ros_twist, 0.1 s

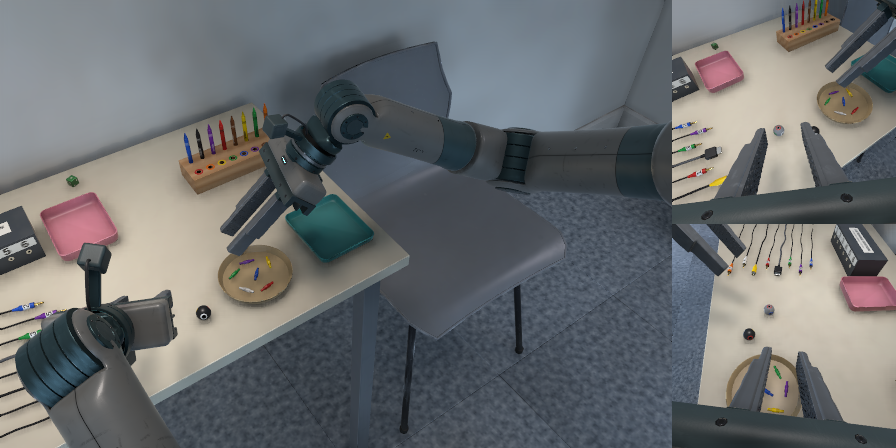R 707 -293 846, 60 37 -71, 52 -85 0, 33. L 775 -127 877, 20 -72 -67, -95 -31 6, 45. Camera 433 305 1519, 13 -69 -71, -98 -18 0

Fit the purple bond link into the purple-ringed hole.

right_twist: {linear: {x: -0.068, y: -0.076, z: -0.074}, angular: {x: 0.08, y: -0.11, z: -0.04}}
right_gripper: {position: 0.030}
left_twist: {linear: {x: 0.057, y: -0.118, z: -0.135}, angular: {x: 0.24, y: 0.02, z: 0.22}}
left_gripper: {position: 0.045}
